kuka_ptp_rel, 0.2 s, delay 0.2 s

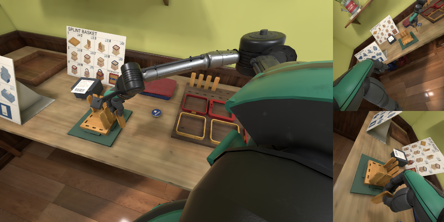R joints 88 66 -97 126 47 -61 63, 461 -183 163, 1 -1 -100, 99 14 1, 3, tips 15 37 124, 23 55 126, 7 55 125, -10 43 56, -22 41 51. L joints -12 94 57 86 119 -103 -37, 361 457 487, 0 1 -100, -66 75 1, 96, tips 15 12 123, 21 -106 124, 4 -106 125, -13 -107 122, -28 -104 102. Torso joints 309. Base. Head -44 45. Camera 86 -56 565, 47 -49 -73, -69 -72 4

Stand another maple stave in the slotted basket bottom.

R: PTP_REL {A1 1.13, A2 -7.81, A3 -0.49, A4 -7.81, A5 3.02, A6 3.36, A7 -5.07}
R: GRIP(0.0)
L: PTP_REL {A1 0.06, A2 0.07, A3 0.06, A4 0.02, A5 0.04, A6 -0.05, A7 0.10}
